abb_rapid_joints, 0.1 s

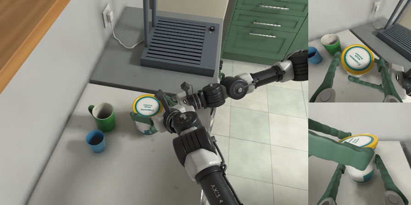R joints 53 48 -43 95 -2 -9 -128, 741 -290 56, 87 42 -24, 44 -90 0, 99. L joints 101 -14 -79 52 -30 -28 -101, 737 -282 126, 57 -59 -57, -72 -69 0, 124. Torso joints 432. Camera 613 241 865, 13 -59 -80, -98 -21 0
T_ROB_R: MoveAbsJ [53.2,47.9,-43.4,95.2,-2.2,-9.3,-127.8], vmax, fine, tool0;
T_ROB_R: g_MoveTo 98.9;
T_ROB_L: MoveAbsJ [100.9,-13.7,-78.7,52.1,-29.7,-27.6,-100.7], vmax, fine, tool0;
T_ROB_L: g_MoveTo 124.0;
Set_torso [432.5];

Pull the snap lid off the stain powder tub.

T_ROB_R: MoveAbsJ [53.2,47.9,-43.4,95.1,-2.2,-9.2,-127.8], vmax, fine, tool0;
T_ROB_R: g_MoveTo 59.8;
T_ROB_L: MoveAbsJ [100.9,-15.1,-79.1,49.1,-28.7,-26.3,-101.6], vmax, fine, tool0;
